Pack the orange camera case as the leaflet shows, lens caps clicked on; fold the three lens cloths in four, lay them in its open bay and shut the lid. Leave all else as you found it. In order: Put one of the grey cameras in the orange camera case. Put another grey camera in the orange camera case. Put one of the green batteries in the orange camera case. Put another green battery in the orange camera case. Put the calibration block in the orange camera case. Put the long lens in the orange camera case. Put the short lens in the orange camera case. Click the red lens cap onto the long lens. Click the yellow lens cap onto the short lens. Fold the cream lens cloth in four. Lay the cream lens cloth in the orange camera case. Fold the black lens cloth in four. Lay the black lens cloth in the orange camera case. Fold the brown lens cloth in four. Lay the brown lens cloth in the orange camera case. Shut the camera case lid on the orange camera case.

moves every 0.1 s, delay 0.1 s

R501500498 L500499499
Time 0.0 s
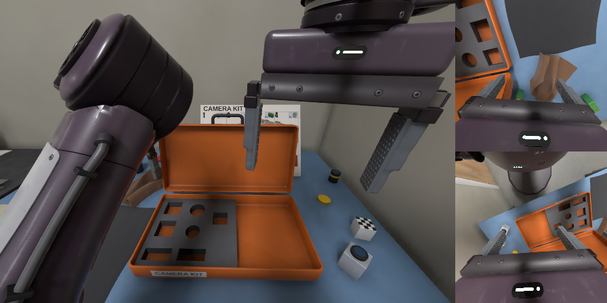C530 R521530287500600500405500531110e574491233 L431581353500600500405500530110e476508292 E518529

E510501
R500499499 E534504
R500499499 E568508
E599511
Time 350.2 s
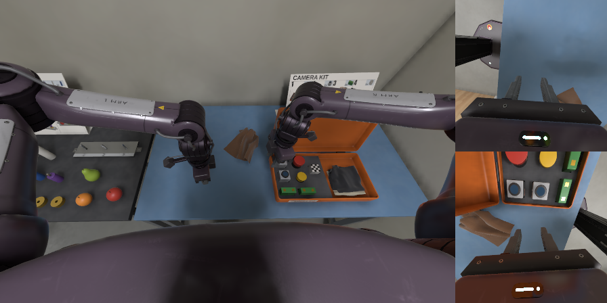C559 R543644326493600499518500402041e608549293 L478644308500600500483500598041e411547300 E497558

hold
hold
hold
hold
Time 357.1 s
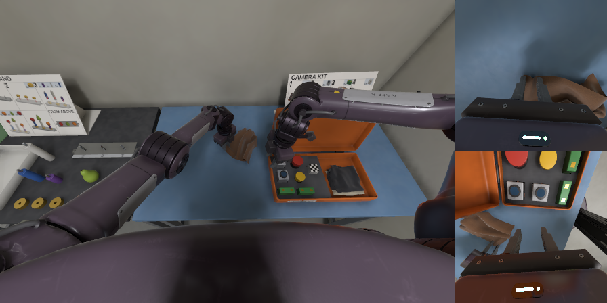C559 R541644325493600499518500402041e606549293 L497682365505600496566500575023e462584296 E497558

L498501495499500500493
hold
hold
hold
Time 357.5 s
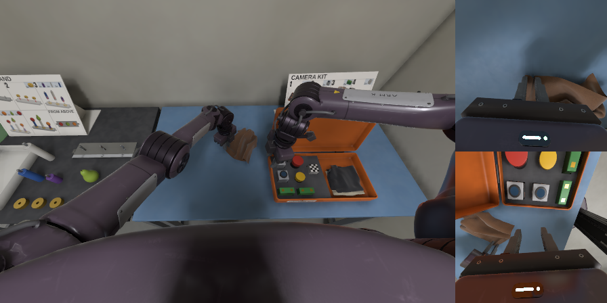C559 R541644325493600499518500402041e606549293 L497682365505600495566500575016e462584296 E497558

L498501494500500500494
hold
L497501494500500500497
hold
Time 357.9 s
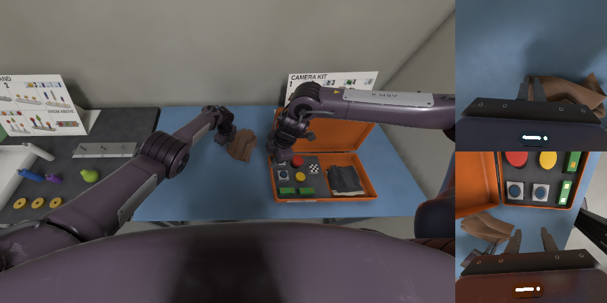C559 R541644325493600499518500402041e606549293 L497682365505600496566500575004e462584296 E497558

L497501495499500500497
hold
hold
hold
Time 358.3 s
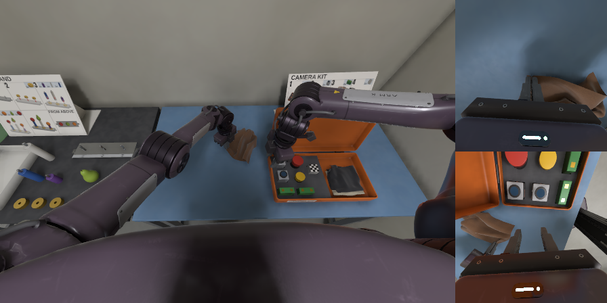C559 R541644325493600499518500402041e606549293 L497682365505600495566500575002e462584296 E497558

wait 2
L494496494500498500500e491511497
L490491492500497500500e483519494
L487490493500495500500e483517494
L486493492500494500500e486512495
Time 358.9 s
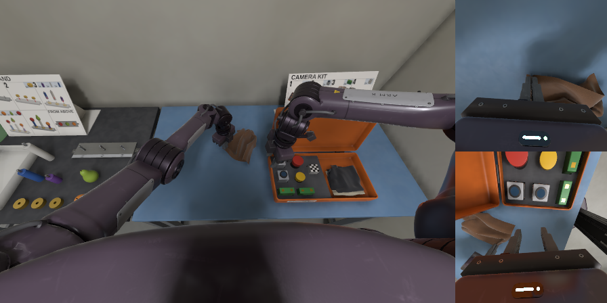C559 R541644325493600499518500402041e606549292 L494680363505600496562500578002e456591293 E497558

L485496491500494500500
L485497492501493501500
L485498493501492501500
L484499493500492501500
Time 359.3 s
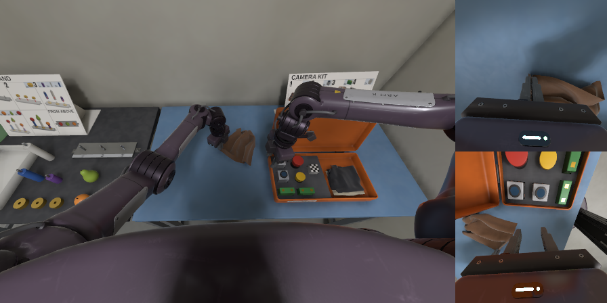C559 R541644325493600499518500402041e606549292 L488679361504600498554500584002e450598289 E497558

L484499494500493501500
L484499494500493501500
L485499493501493501500
L485499493501493501500
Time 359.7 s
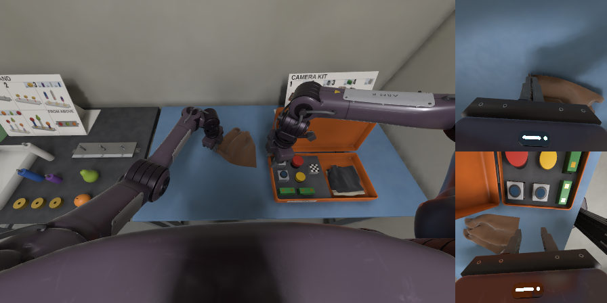C559 R541644325493600499518500402041e606549292 L482679359503600498545500589002e447601287 E497558

L485498494500492501500
L485498494500493501500
L485499493501493501500
L485499493501493501500
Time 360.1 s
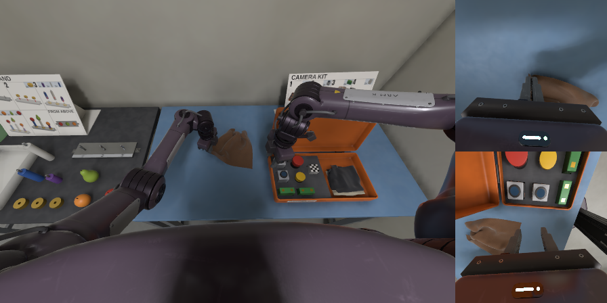C559 R541644325493600499518500402041e606549292 L476678357501600499535500594002e444606283 E497558

L487499494500494501500
L490499496500495501500
L494499497
hold
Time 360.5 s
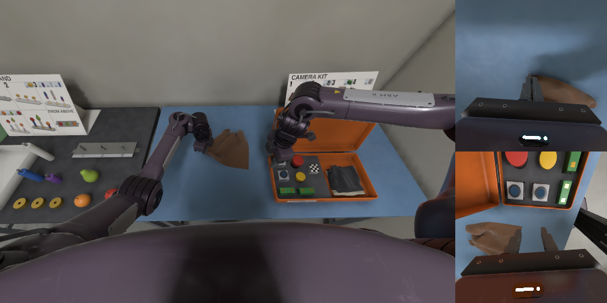C559 R541644325493600499518500402041e607549292 L471678355500600500527500596002e442608279 E497558

hold
hold
hold
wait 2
R494504502500502499497
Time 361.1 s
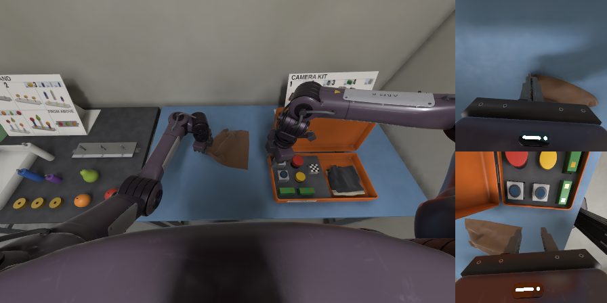C559 R541644325493600499518500402041e606549292 L471678355500600500527500596002e441609279 E497558

R488509506500504499496
R482515510500506498500
R478520513501508497500
R473524516501510497497
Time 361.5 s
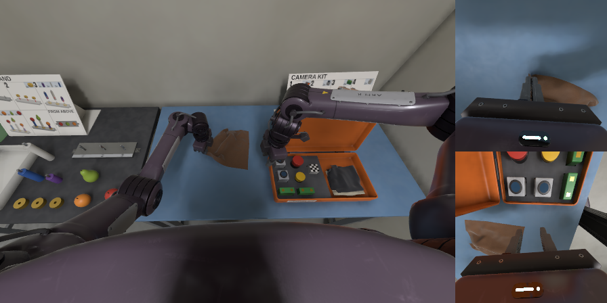C559 R537648328494600499512499401037e601551297 L471678355499600500527500596002e441609279 E497558

R471528517501511497500
R474532514501510497500
R480534510500508498500
R487533507 L500499498
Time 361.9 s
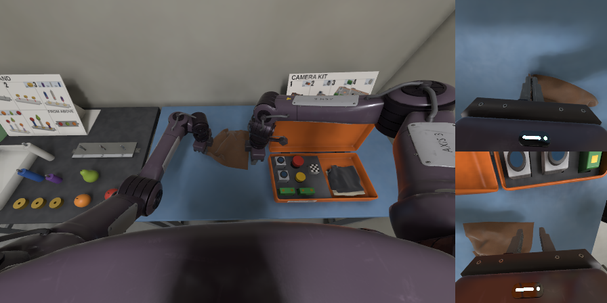C559 R525661335499600500496500400034e585559306 L471678355500600500527500596002e442609279 E497558

R492529504501502500500e481515504
R496521502501502500500e487510502
R497514500e490509501
hold
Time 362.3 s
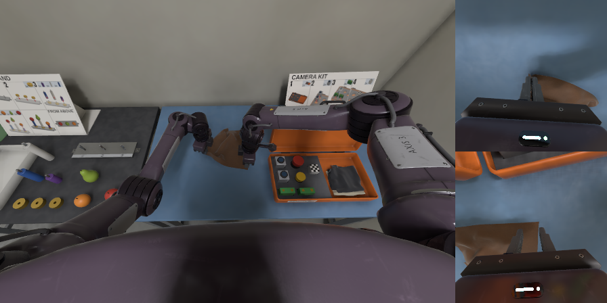C559 R521675338500600500491500400034e576567308 L471678355500600500527500596002e442609279 E497558

R500501499
hold
hold
R500503499
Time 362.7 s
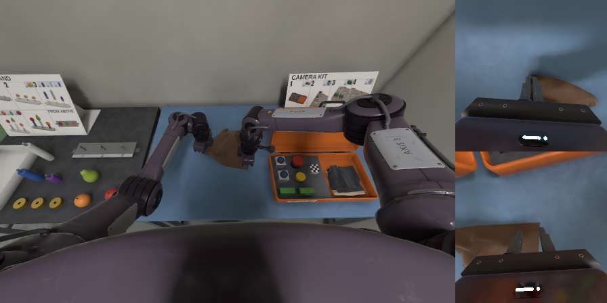C559 R521676338500600500491500400034e576567308 L471678355500600500527500596002e442609279 E497558

R500508500
R500509500
R500509501
R500508500
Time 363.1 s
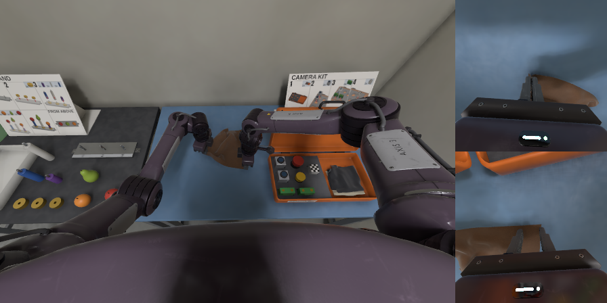C559 R521680339500600500491500400034e575569308 L471678355500600500527500596002e442609279 E497558

R500507499
hold
R500502499500500500497
hold
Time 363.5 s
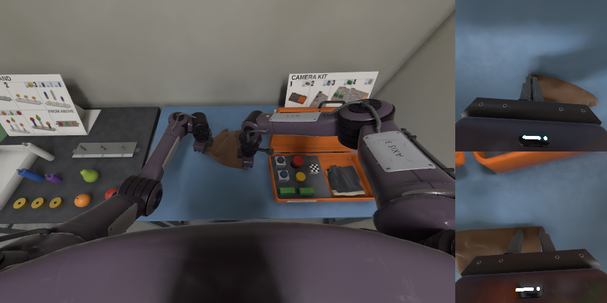C559 R521682339500600500491500400034e574571308 L471678355500600500527500596002e442609279 E497558

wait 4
L500499499
hold
hold
R501502499500500500493
hold
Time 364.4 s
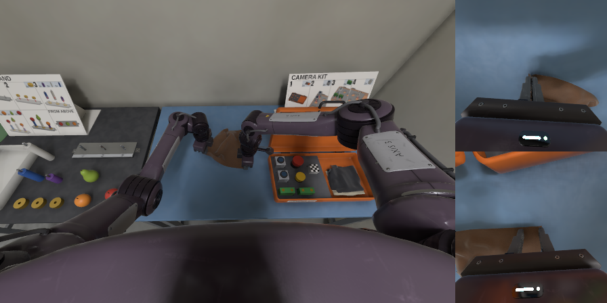C559 R521682339500600500491500400031e574571308 L471678355500600500527500596002e442609280 E497558

R500502499500500500493
hold
hold
hold
R501502498500500500493
